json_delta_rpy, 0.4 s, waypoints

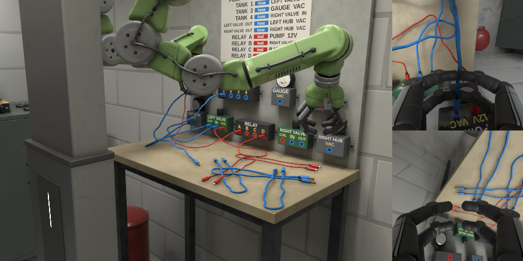R 404 -417 179, 33 24 -91, -58 82 0, 13, tips 18 -15 130, 18 14 130, -18 15 130, -18 -14 130. L 587 291 204, 0 21 -98, 2 98 21, 0, tips 19 8 130, 18 -6 131, -18 -9 130, -18 8 130. Base. Camera -517 -888 395, 68 70 -21, 72 -70 0

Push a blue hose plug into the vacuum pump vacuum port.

{"right": {"position": {"x": 1.1, "y": 0.0, "z": -0.5}, "rotation": {"roll": 0.0, "pitch": 0.1, "yaw": 0.0}, "thumb": {"thumb_x": 0.0, "thumb_y": -0.1, "thumb_z": -0.1}, "index": {"index_x": 0.0, "index_y": 0.7, "index_z": -0.3}, "middle": {"middle_x": 0.0, "middle_y": -0.5, "middle_z": 0.5}, "ring": {"ring_x": 0.0, "ring_y": -0.7, "ring_z": -0.3}}, "left": {"position": {"x": 6.9, "y": -1.1, "z": 2.7}, "rotation": {"roll": -0.1, "pitch": 0.0, "yaw": 0.1}, "thumb": {"thumb_x": -0.1, "thumb_y": -16.5, "thumb_z": -11.9}, "index": {"index_x": 0.0, "index_y": 25.1, "index_z": -19.9}, "middle": {"middle_x": 0.0, "middle_y": 23.8, "middle_z": -17.9}, "ring": {"ring_x": 0.0, "ring_y": -23.0, "ring_z": -17.0}}}
